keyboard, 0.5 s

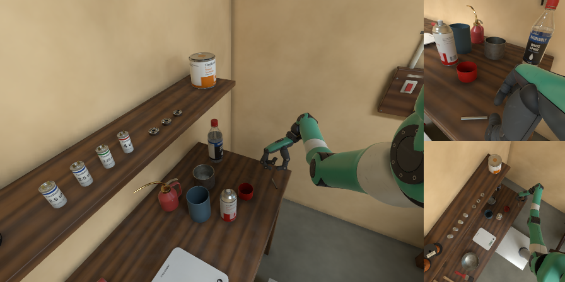R 256 740 716, -8 90 -43, -98 0 19, 8, tips 24 36 133, 27 75 134, 8 54 92. Camera 786, -3 61 79, 100 5 0

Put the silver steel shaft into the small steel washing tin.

> a2 f22 s18 e1 x2 thumb 1 2 -1 index 0 1 0
